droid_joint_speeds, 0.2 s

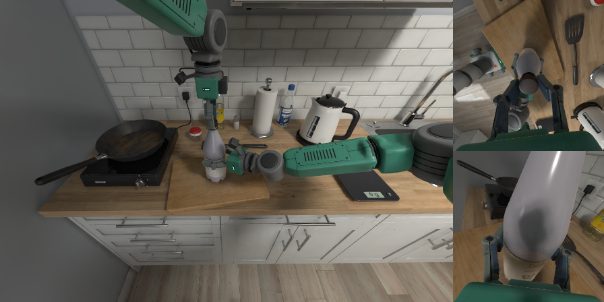R joints 85 27 68 102 -30 18 -64, 561 51 285, 48 84 -26, 87 -50 0, 70. L joints 140 -13 23 74 -5 -64 113, 556 43 429, 1 0 -100, 100 -10 1, 32. Torso joints 413. Base. Head 0 40. Camera 130 -2 676, 76 0 -65, 0 -100 0

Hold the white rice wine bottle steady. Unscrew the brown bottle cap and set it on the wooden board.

[-0.01, 0.00, 0.00, -0.01, -0.01, 0.00, 0.00, 0.44, 0.01, -0.03, -0.04, 0.01, 0.06, 0.00, 1.95, 0.84, 0.002, 0.000, 0.000, 0.00, 0.00, 0.00]
